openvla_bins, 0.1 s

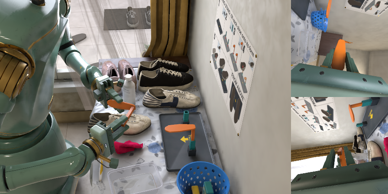R -70 86 1178, 65 -51 56, 8 78 62, 28. L -90 27 1256, 56 49 -67, -7 -78 -62, 35. Base. Camera 1028, 0 -77 -63

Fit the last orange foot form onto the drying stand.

124 130 125 128 128 128 65 128 128 128 128 128 128 1 128 128 128
